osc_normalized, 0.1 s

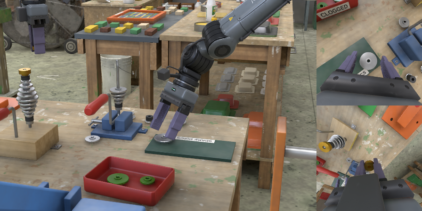R 346 -303 232, 0 0 -100, -73 -68 0, 27. L 381 63 41, 35 -35 -87, -71 -70 0, 70. Base. Camera 1508 345 513, -91 -24 -33, -25 97 0

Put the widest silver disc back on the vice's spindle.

[0.000, 0.000, 0.000, 0.000, 0.000, 0.000, 1.00, 0.001, -0.001, -0.023, 0.000, 0.000, 0.000, -0.48, 0.000, 0.000, 0.000]
